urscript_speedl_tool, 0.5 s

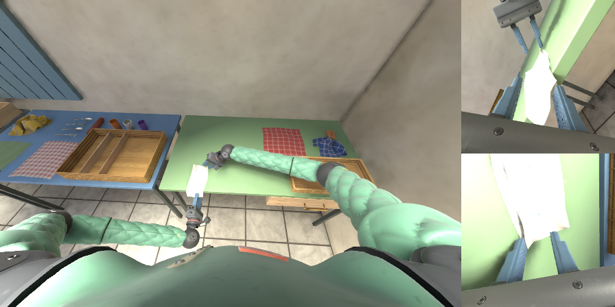R -151 835 542, -67 74 3, -74 -68 3, 34. L -180 847 334, 5 7 100, 22 97 -8, 44. Base. Head 0 52. Camera 1667, 0 79 61, 100 0 0

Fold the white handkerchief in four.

speedl(in_tool([-0.006, -0.023, -0.113, 0.45, 0.00, 0.01]), a=5) # right
rq_move(147) # right
speedl(in_tool([-0.045, 0.035, -0.062, 0.00, 0.00, 0.35]), a=5) # left
rq_move(116) # left
set_base([0.000, 0.000, 0.000])
set_head([0.00, 0.00])
